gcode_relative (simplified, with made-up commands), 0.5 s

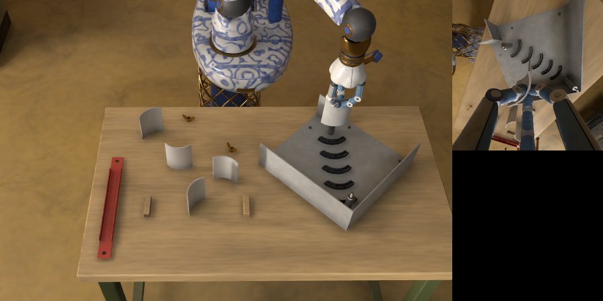R 521 262 1105, 0 1 -100, 100 -1 0, 0, tips 0 -9 146, 6 4 146, -7 4 145. Base. Camera 1486 -69 2141, -62 2 -79, 3 100 1

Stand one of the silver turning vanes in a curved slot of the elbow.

G91 G1 X0.0 Y0.0 Z0.0 A0.0 B0.0 C0.0 S0.0
M100 (base) 2.5 12.7 -0.5
